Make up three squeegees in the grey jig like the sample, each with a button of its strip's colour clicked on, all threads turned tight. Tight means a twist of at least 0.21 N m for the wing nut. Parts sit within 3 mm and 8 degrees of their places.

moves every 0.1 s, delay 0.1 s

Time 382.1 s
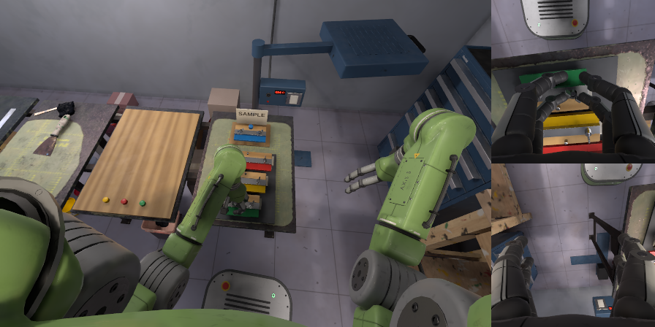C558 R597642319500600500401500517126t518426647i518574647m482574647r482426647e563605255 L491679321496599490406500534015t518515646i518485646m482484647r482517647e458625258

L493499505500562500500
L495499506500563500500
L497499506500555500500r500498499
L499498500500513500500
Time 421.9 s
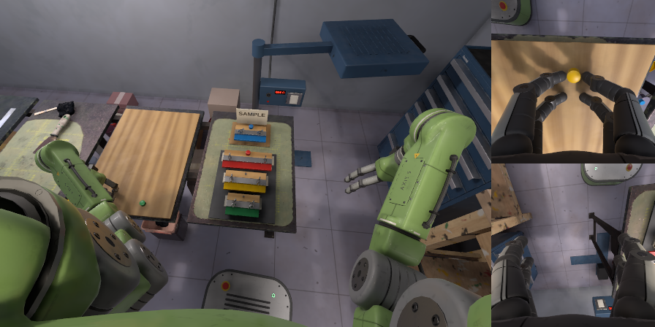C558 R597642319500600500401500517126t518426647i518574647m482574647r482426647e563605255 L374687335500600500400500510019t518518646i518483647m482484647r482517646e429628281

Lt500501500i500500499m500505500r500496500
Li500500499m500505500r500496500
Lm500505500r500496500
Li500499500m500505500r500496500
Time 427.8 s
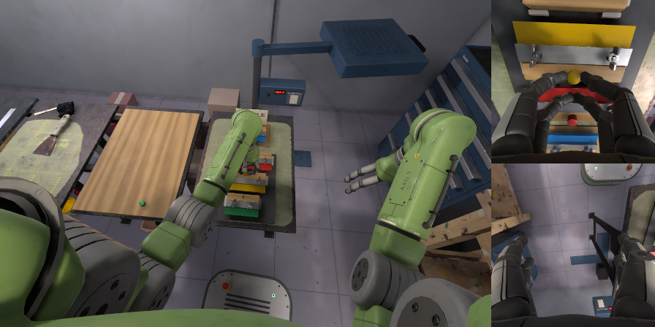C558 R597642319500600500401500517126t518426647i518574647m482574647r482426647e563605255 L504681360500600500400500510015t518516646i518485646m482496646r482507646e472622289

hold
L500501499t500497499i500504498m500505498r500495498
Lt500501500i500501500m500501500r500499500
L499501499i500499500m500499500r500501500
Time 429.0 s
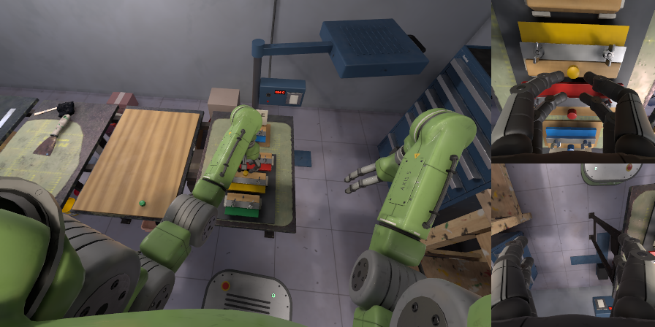C558 R597642319500600500401500517126t518426647i518574647m482574647r482426647e563605255 L503677360500600500400500510027t518522646i518479646m482482647r482519646e472621289

hold
Lt500496500i500504500m500505500r500495500
hold
Lt500496500i500504500m500505500r500495500
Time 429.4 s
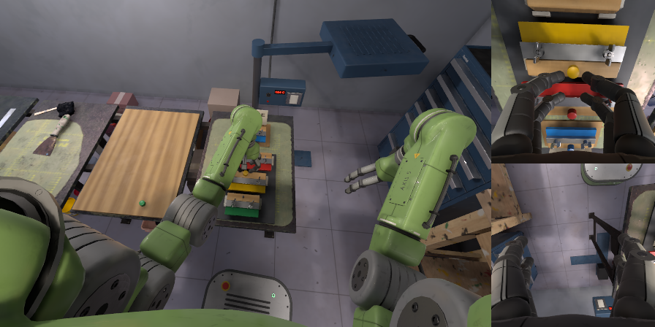C558 R597642319500600500401500517126t518426647i518574647m482574647r482426647e563605255 L504677360500600500400500510022t518519646i518481646m482481647r482518647e472620290

Lt500496500i500504500m500505500r500495500
Lt500496500i500504500m500505500r500495500
Lt500496500i500504500m500505500r500495500
Lt500496500i500504500m500505500r500495500
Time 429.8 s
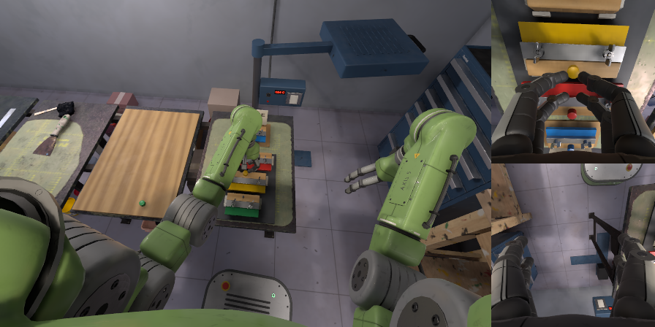C558 R597642319500600500401500517126t518426647i518574647m482574647r482426647e563605255 L504677360500600500400500510012t518514646i518486646m482487647r482512647e472620290

Lt500496500i500504500m500505500r500495500
Lt500496500i500505500m500506500r500495500
Lt500496500i500505500m500505500r500495500
Lt500496500i500505500
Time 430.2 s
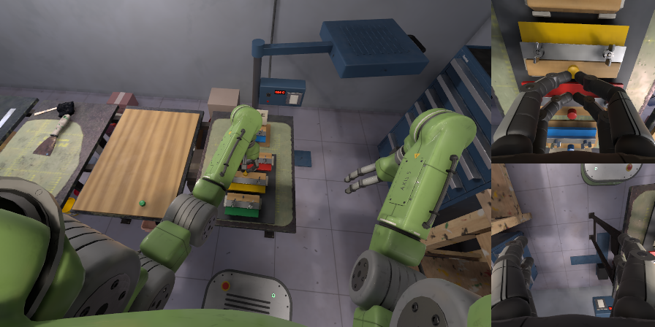C558 R597642319500600500401500517126t518426647i518574647m482574647r482426647e563605255 L504677360500600500400500510002t518508646i518491646m482493647r482507647e472620290

Lt500498500i500502500r500498499
Lt500496498i500507497m500509496r500491496
Lt500490496i500515493m500517492r500483492
Lt500490495m500517491r500483491
Lt500498499i500504498m500507497r500493497
L499501499m500506497r500494497
L499503499
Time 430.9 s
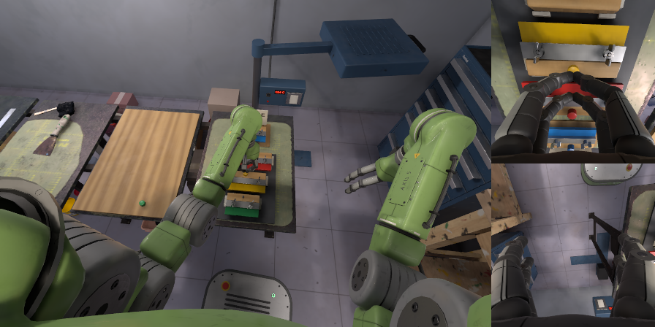C558 R597642319500600500401500517126t518426647i518574647m482574647r482426647e563605255 L504677360500600500400500510000t518506646i518494646m482494647r482506647e472620290

L500505499t500498499i500504498m500506497r500494497
L500507499
L499509498t500495498i500507498m500510496r500490496
L499512498i500506498
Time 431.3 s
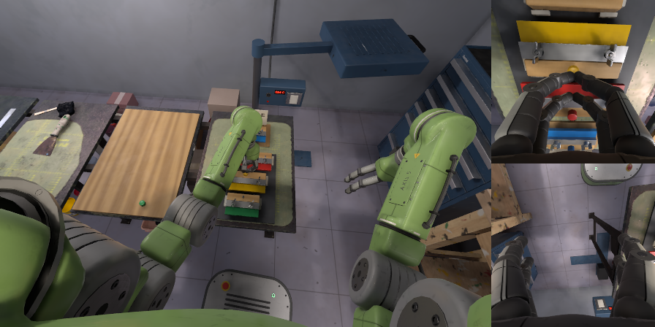C558 R597642319500600500401500517126t518426647i518574647m482574647r482426647e563605255 L504678360500600500400500510000t518507646i518495645m482494647r482506647e472621290

L499515498m500511495
L499517498
L499518498t500493498r500490496
hold
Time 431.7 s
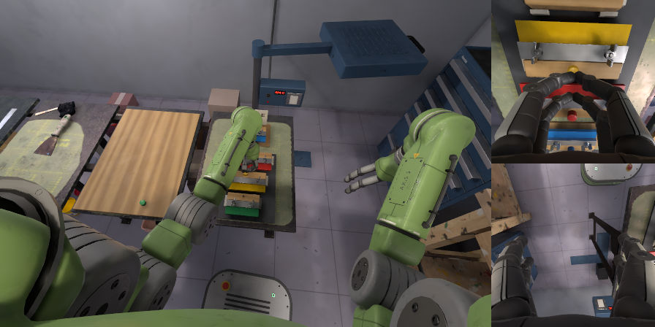C557 R597642320500600500401500517126t518426647i518574647m482574647r482426647e563605257 L504679362500600500400500510000t518508646i518496644m482494647r482506647e473621292

hold
L499508498m500511496
L497497497t500500499i500498501m500503498r500498498
L487485494t500513500i500486502m500488499r500512499
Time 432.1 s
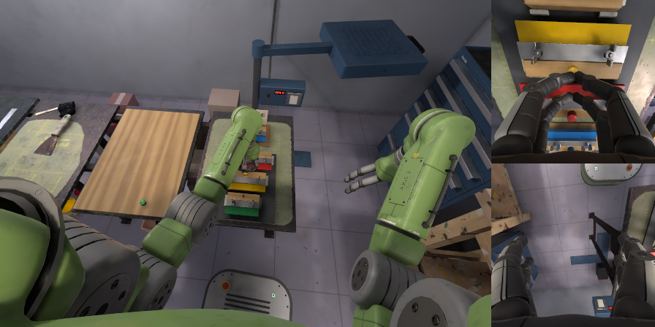C557 R597642320500600500401500517126t518426647i518574647m482574647r482426647e563605256 L504679362499600500400500510000t518507646i518495644m482494647r482506647e473621292

L474474491t500519500i500478501m500478499r500522499
L460476487t500518501i500480501m500479500r500521500
L451486484
L447494484500501500500
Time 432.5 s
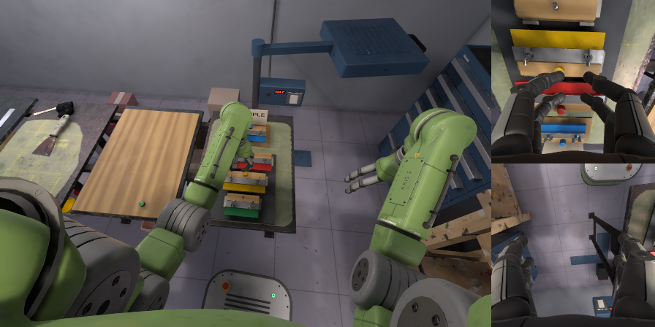C558 R597642319500600500401500517126t518426647i518574647m482574647r482426647e563605254 L494671357500600500400500510032t518524646i518477646m482477646r482523646e467620285

L447496486t500502500e482507482
L447497487e484506483
L447498486e486505484
L447498484e488503484
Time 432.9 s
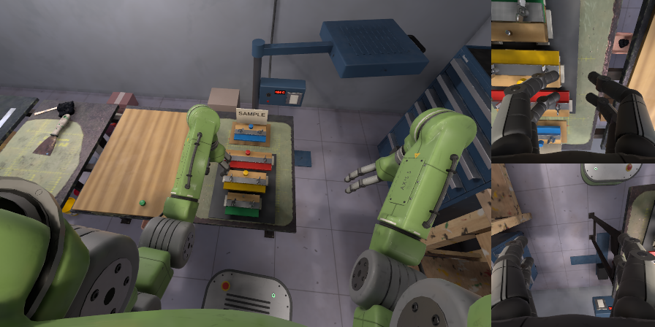C558 R597642319500600500401500517126t518426647i518574647m482574647r482426647e563605255 L473669352501600501401501511041t518529647i518472647m482471646r482529646e460622277

L448499483e489504486
L447500483e491504488
L448502483e492505490
Re500500501 L449504483e492506492
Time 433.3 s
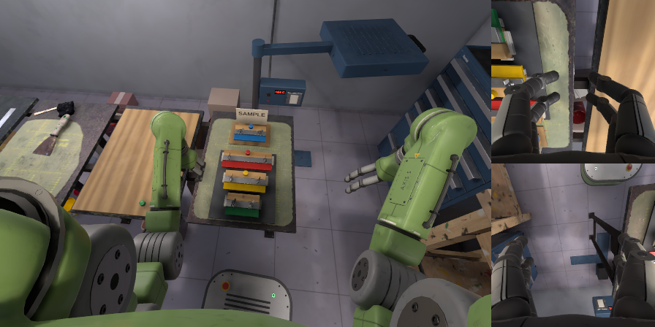C558 R597642319500600500401500517126t518426647i518574647m482574647r482426647e563605255 L451669346501600500401501511042t518529647i518471647m482471646r482529646e455624270

L449506483
L449508483
L450510482
L455511483
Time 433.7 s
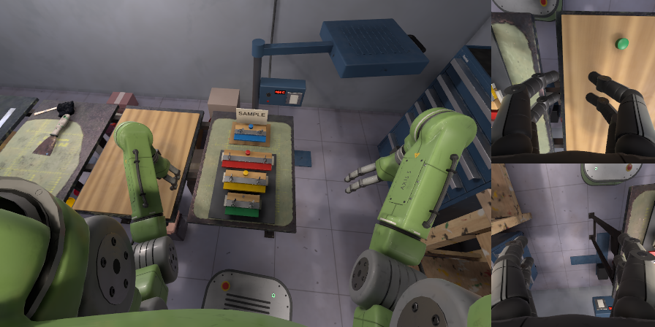C558 R597642319500600500401500517126t518426647i518574647m482574647r482426647e563605255 L430671339501600500401501511042t518529647i518471647m482471646r482529646e452626267

L460511486
L469509489
L477507491
L486504495
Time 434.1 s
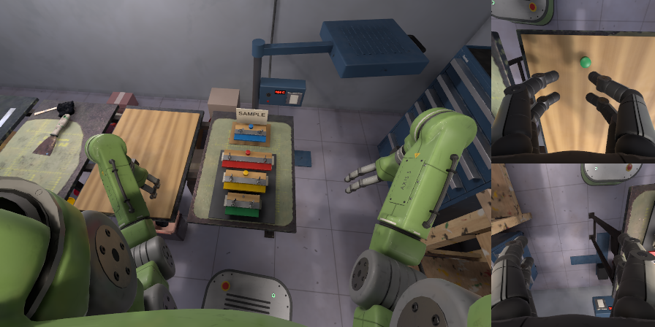C558 R597642319500600500401500517126t518426647i518574647m482574647r482426647e563605255 L413676333501600500401501511042t518529647i518471647m482471646r482529646e449629267

L492502497
L496500498
hold
hold
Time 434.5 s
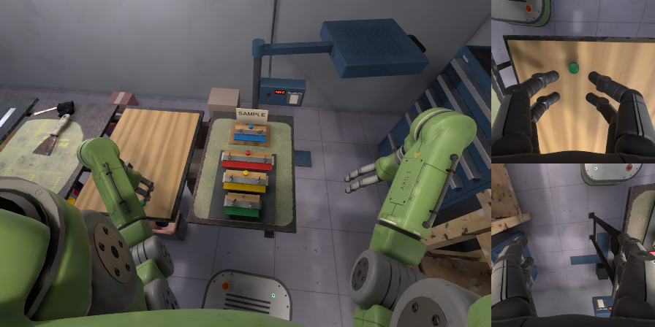C558 R597642319500600500401500517126t518426647i518574647m482574647r482426647e563605255 L409677332500600500401500511042t518529647i518471647m482471646r482529646e448629267

hold
hold
hold
L501500499
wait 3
